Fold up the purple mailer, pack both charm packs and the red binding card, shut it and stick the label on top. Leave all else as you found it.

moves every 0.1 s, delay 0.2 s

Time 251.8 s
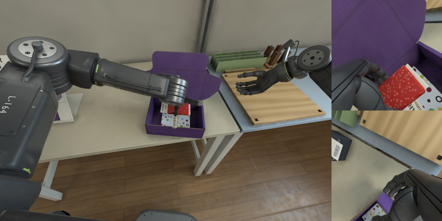C550 R567591362406527520533589533045t513511605i518568606m504568605r490569602l476571592e614571270 L507617348499600500491500400054t512495604i518429605m504428605r489428602l477432591e433547318 E505550

R488505528546471480500 L499537500e506521502
R484507528548469480500 L499530499e505518502
R478508527548468480500 L499519499
R471511524546469481500 L499511498t501469495i500518498m501509499r501505500
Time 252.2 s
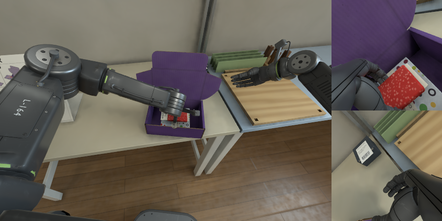C550 R564593371409541506529552580045t513511605i518568606m504568605r490569602l476571592e609575274 L507629348500600500491500400054t513495604i516429605m503428605r489428602l477433591e436553318 E505550

R466511516537475485500 Lt500489500i500506500m500503500r500502500
R465511507526483490500 Lt500501500i500499500m500499500r500499500l500499500
R475507502514491495500 L499502499t500501500i500498500m500498500r500498500l500498500
R486503500 L499501499t500501500i500498500m500497500r500498500l500497500
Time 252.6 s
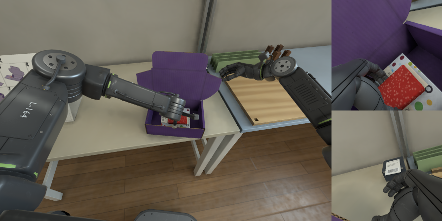C550 R554598377417556501505506600045t513511605i518568606m504568605r490569602l476571592e602583280 L507631348500600501491500400056t513497604i516428605m503428605r489428602l477433591e437554318 E505550

L499493499t500501500i500498500m500497501r500497500l500497500
R498500499 L498484499502501499500t500505500i500495500m500493501r500494500l500493500
L495475499515505497500t500509499i500490500m500488500r500490500l500488498
L492471499530511495500t500502500i501495500m500495500r500495500l500492498e480493497
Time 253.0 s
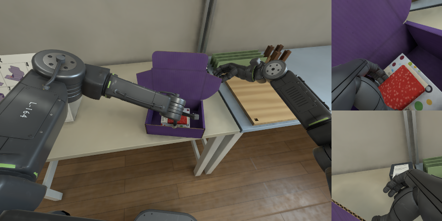C550 R551599377418558501502501600045t513511605i518568606m504568605r490569602l476571592e600584280 L507630348500600501490501400062t513499604i516425605m503424606r489424602l477429592e436553318 E505550

L491473499539516492500t500504500i501493500m500493499r500493500l500492497e476500496
Re498502502 L494477501540520489500t500506499i501491498m500491499r500490499l500491496e474507495
Re499496501 L497483504536525483500t500511497i500488496m500487497r500487497l500490494e460523490
L498489506530528480500i500493497m500492498r501492498e454534485
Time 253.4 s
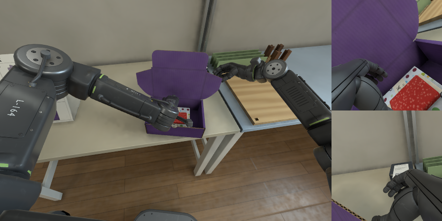C550 R551598377418558501502501600045t513511605i518568606m504568605r490569602l476571592e601584280 L505619350510592538477539411079t513506604i517414605m503414605r489414602l477416588e429551317 E505550

L497502508520522485500e464531487
L497513509l499496497
L499517508
L501515505
